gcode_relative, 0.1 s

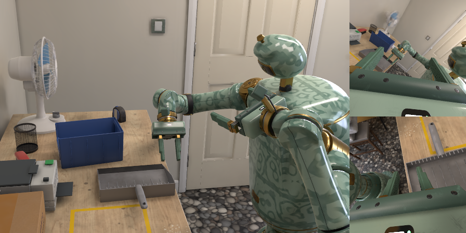R 449 -72 963, 2 70 -72, 100 -2 1, 42. L 358 223 1259, 33 -94 -7, -86 -33 38, 110. Camera 689 1061 1585, -20 -90 -38, -98 20 4

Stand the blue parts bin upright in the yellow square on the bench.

T1 G91 G1 X8.6 Y-9.3 Z6.0 A0.3 B0.1 C-3.7 S41.8
